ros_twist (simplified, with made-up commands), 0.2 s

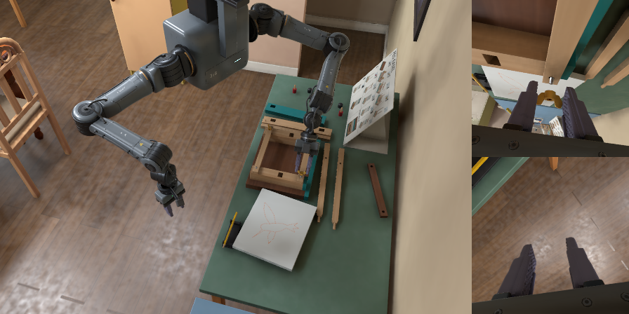R 334 -501 172, 5 3 -100, 2 -100 -3, 42. L 523 5 123, 33 -56 -76, 87 50 0, 34. Base. Camera 1145 -923 1464, -49 44 -75, 69 72 -2

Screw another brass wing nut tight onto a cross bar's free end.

right_twist: {linear: {x: 0.000, y: 0.000, z: 0.000}, angular: {x: 0.00, y: 0.00, z: 0.00}}
right_gripper: {position: 0.042}
left_twist: {linear: {x: 0.000, y: -0.001, z: -0.007}, angular: {x: 0.00, y: 0.00, z: 0.00}}
left_gripper: {position: 0.000}
cmd_vel: {linear: {x: 0.000, y: 0.000}, angular: {z: 0.00}}
